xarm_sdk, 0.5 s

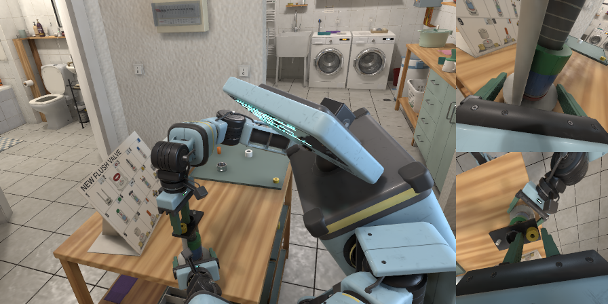R 515 19 1009, 0 0 -100, 32 95 0, 36. L 507 -22 842, 29 -90 -32, -95 -31 1, 99. Base. Camera 327 641 1553, 7 -88 -47, -100 -5 -6
right.set_servo_cartesian([515.1, 19.4, 1008.6, 179.9, -0.2, 161.2])
right.set_gripper_position(276)
left.set_servo_cartesian([507.1, -22.2, 842.3, 178.0, -71.6, -70.2])
left.set_gripper_position(769)
base.move(0.0, 0.0, 0.0)

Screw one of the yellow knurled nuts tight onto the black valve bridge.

right.set_servo_cartesian([516.0, 20.0, 1004.7, 179.7, 0.1, 218.3])
left.set_servo_cartesian([506.7, -22.2, 837.3, 178.1, -71.0, -70.5])
left.set_gripper_position(680)
base.move(0.0, 0.1, 0.0)
